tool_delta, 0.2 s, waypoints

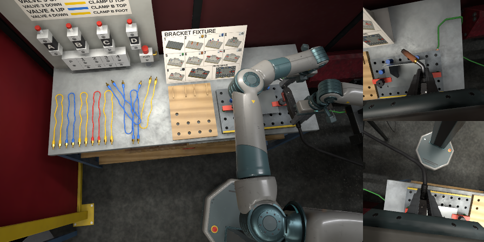R 546 1020 313, 0 99 -14, -99 -2 -10, 19. L 523 1041 514, -4 100 6, 99 3 11, 14. Base. Camera 1199, 1 96 29, 100 -2 0

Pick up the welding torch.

R498503499498500501481 L502501502500500502486 B456515522
